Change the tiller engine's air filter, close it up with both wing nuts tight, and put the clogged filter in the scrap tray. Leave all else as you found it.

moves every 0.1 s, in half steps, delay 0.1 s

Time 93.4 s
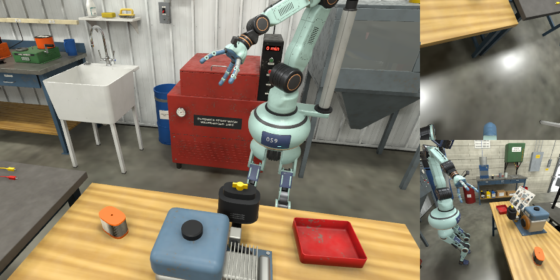C531 R510576505438566458443499582142t500418647i571541647m429541647e622507568

hold
B504498500
B515493500
B529487500
B541482500
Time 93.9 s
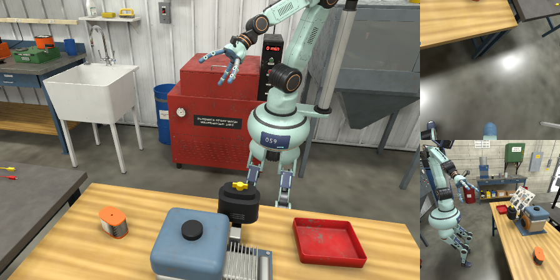C531 R507575503437565458443499582142t500418647i571541647m429541647e620508566

B549478501
B552477501
B549478500
B543481500
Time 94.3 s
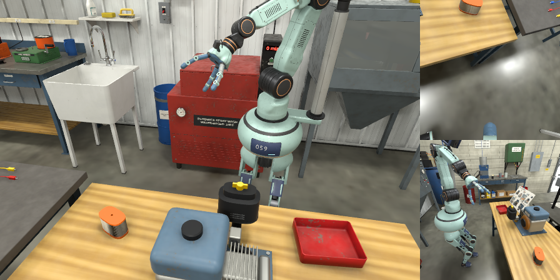C531 R491576484438566458443499582142t500418647i571541647m429541647e606507549

B532486500
B517492500
hold
hold
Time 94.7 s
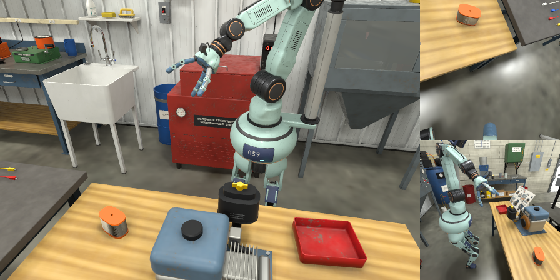C531 R481576474438566458443499582142t500418647i571541647m429541647e595507537

hold
hold
hold
hold
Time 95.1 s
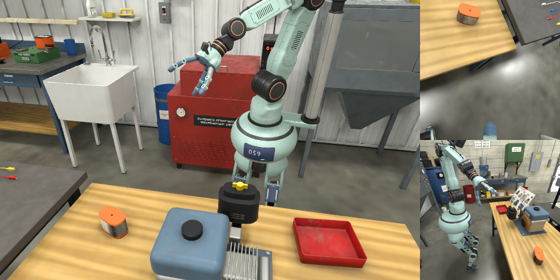C531 R483576475438566458443499582142t500418647i571541647m429541647e595508538

hold
R522518462510482492500t500504500i496498500m504498500
R540538421520462484500t500512500i490494500m510494500
R545546406524452480500i490494500m510494500
